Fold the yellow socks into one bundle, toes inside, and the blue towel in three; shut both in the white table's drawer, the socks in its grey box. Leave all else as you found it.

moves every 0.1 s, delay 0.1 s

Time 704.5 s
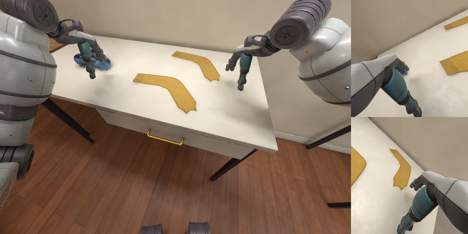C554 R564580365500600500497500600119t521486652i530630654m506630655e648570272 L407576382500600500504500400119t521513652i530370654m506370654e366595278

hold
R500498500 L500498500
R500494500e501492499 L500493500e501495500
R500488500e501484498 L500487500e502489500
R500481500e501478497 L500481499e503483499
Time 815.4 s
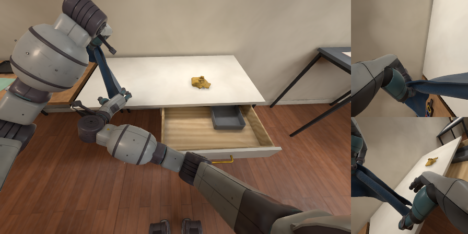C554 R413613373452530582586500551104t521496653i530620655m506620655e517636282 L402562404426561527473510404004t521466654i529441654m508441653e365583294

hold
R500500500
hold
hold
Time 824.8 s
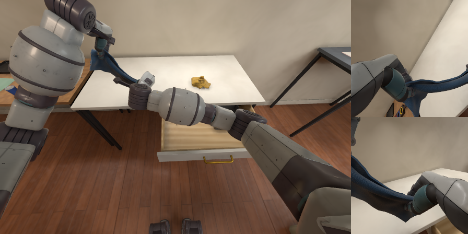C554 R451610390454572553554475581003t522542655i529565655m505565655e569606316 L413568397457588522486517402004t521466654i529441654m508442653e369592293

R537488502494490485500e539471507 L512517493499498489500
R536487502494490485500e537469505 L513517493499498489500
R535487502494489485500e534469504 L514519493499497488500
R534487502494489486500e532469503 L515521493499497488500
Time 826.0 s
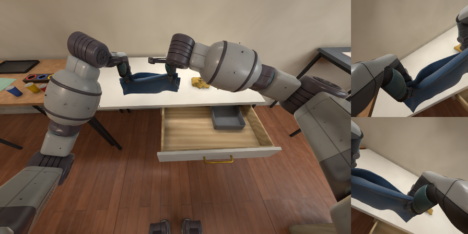C554 R493596390494598518498482598002t523542655i529565655m505563654e605570320 L435596388504598518504518402004t520466654i529441654m508441653e381618280

hold
hold
hold
hold
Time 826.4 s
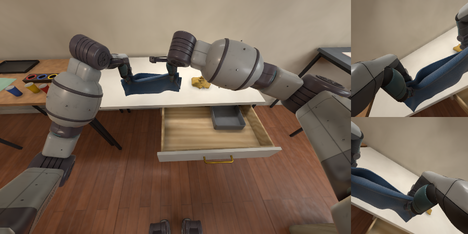C554 R494596390495598517497483598002t523542655i529565655m505563654e606569320 L436597388504598518504517402004t520466654i529441654m508441653e382620279

hold
hold
hold
hold
hold
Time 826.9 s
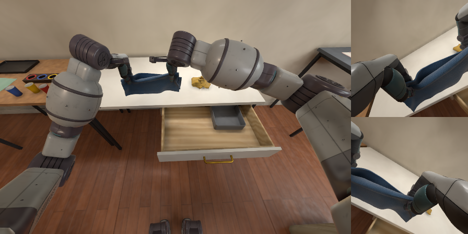C554 R493596390495598517497483598002t523542655i529565655m505563654e606569320 L436597388504598518504517402004t520466654i529441654m508441653e382620279

hold
R521501495500500499500 L521500495
R542502491e538496479 L542501490500499501500
R556502489500500499500e548494471 L555502487500499502500
R557502488500499499500e546493468 L556501488
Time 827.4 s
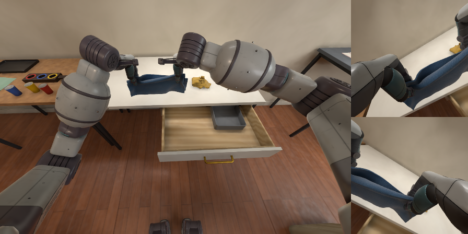C554 R504597387496598517497482598002t523542655i529565655m505563654e614568315 L447597385504598518504518402004t520466654i529441654m508441653e387621281

R553502488e544493466 L553501488499500502500
R550504489499500498500e542493465 L550503488499500502500
R550505490e538491465 L549504489
R548505490500500498500 L548505490500500501500
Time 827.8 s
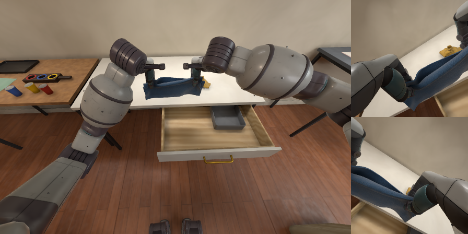C554 R526598382498598517496482598002t523542655i529565655m505563654e631566302 L469598380501598517504517402004t520466654i529441654m508441653e399623288

R542512490 L541511490499500502500
R533518493 L532517492
R522524495 L522524495
R515529497 L515530497e503512488
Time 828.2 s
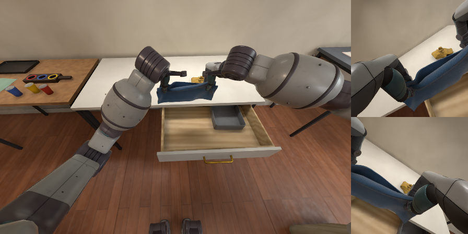C554 R542604379499598518496482598002t523542655i529565655m505563654e643564288 L484603376499599517504517402004t520466654i529441654m508441653e410626291

R512531498 L511532498
R513532497e507505487 L511532498
R512533497e506506488 L511534497
R510535498e502509491 L509536497
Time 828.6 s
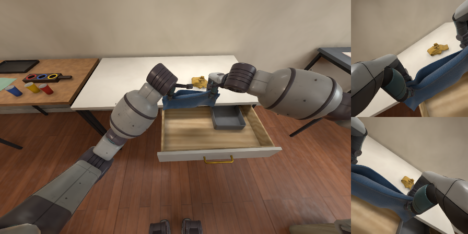C554 R547617377499598517496483598002t523542655i529565655m505563654e647567281 L490616375499599517504517401004t520466654i529441654m508441653e412630286

R505540499e500513493 L504540499
R502542500e498515496 L501542500
R500542500e496516498 L499542500
R500541499e496516498 L499542500
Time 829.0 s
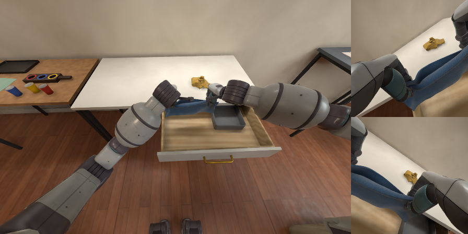C554 R549633377499599517496483598002t523542655i529565655m505563654e648572278 L492633374499599517504517401004t520466654i529441654m508441653e411635279

R500538500e495515498 L499540501
R501539499e495516498 L499540500
R501537499e495515498 L499538499
R501537497e495515497 L500538497
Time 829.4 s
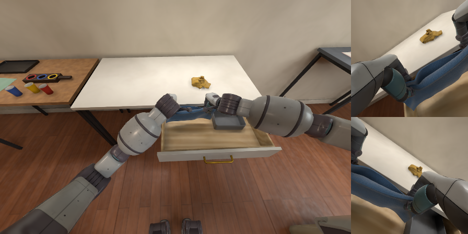C554 R549649377499599517496483598002t523542655i529565655m505563654e646578277 L492649375499599517504517401004t520466654i529441654m508441653e409640271

R500533492e496513495 L500533493
R501530486e499512493 L500530487
R501525480e502510490 L500526479
R502523475e504508487 L500523475
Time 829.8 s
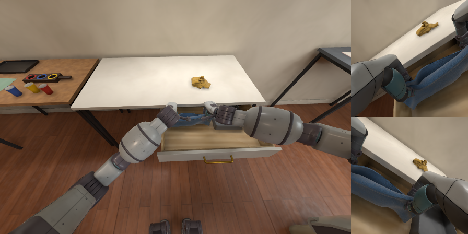C554 R550663372499599517496483598002t523542655i529565655m505563654e644584275 L492663371499599517504517401004t520466654i529441654m508441653e408643264

R502519474e504506486 L501520473
R502521473e504506487 L501521473
R502521473 L501520474
R501521474 L501521475
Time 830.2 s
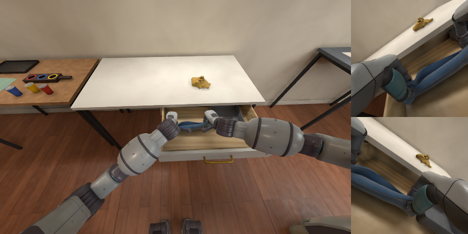C554 R550672362499598518496482598002t523542655i529565655m505563654e646587270 L493672360499599517504517402004t520466654i529441654m508441653e406646254

R502520477 L501520477500499500500
R502519480 L501519480e495503482
R501512488 L501512488
hold
